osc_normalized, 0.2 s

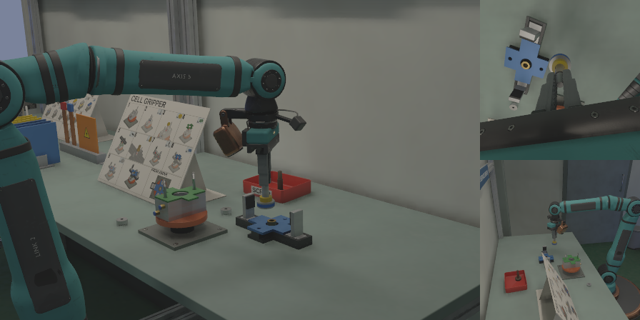R 490 -107 170, 0 -1 -100, -83 -55 0, 11. Camera -416 -1111 584, 62 74 -26, 76 -65 -4

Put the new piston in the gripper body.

[-0.105, 0.332, 0.044, 0.000, 0.000, 0.000, 1.00]
